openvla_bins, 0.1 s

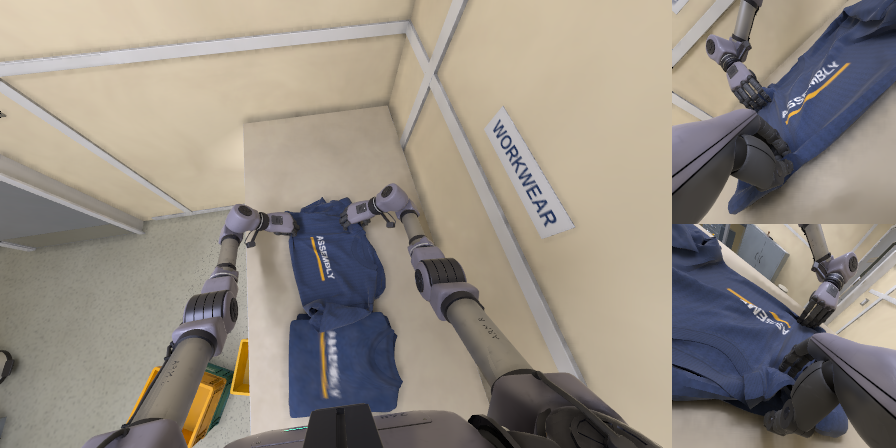R 75 6 904, -6 37 93, -99 9 -10, 56, tips 15 11 124, 24 83 125, 5 82 125, -14 83 122, -36 83 110. L -184 38 896, 9 30 95, -99 14 5, 0, tips 17 -46 121, 22 -60 126, 5 -57 126, -11 -51 122, -29 -52 109. Base. Camera 868, 0 -36 -93

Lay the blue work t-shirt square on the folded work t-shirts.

128 129 130 128 128 128 152 128 128 128 128 128 128 128 128 128 128 128 128 128 128 128 128 128 128 128 128 128 0 128 128 128 128 128 128 128 129 128 128 128 128 128 128 128 128 128 128
